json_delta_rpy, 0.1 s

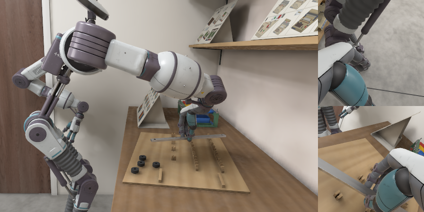R 420 -602 931, 0 2 -100, 6 100 2, 14, tips 21 41 153, 33 76 154, 8 76 154. L -4 355 619, -53 33 -78, -1 92 40, 119, tips 21 14 152, 30 -130 154, 6 -130 154. Base. Camera -114 -1417 1280, 42 88 -23, 91 -42 6

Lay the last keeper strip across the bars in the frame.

{"right": {"position": {"x": 11.8, "y": 20.7, "z": 4.3}, "rotation": {"roll": 0.5, "pitch": 0.2, "yaw": 2.7}, "grip": 0.00}}
